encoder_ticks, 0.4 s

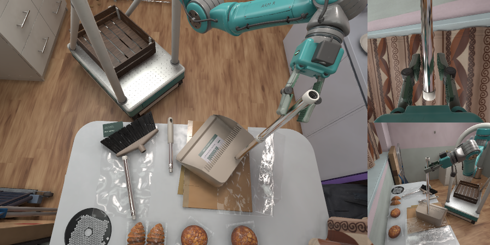R joints 2 65 68 -53 -90 40, 1129 -209 493, 38 -81 -44, 90 43 -1, 31. Camera 1095 -509 856, -25 31 -92, 69 72 6
2066,2788,2822,1444,1019,2509,31

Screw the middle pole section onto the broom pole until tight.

2139,2697,3039,1782,1100,2219,31
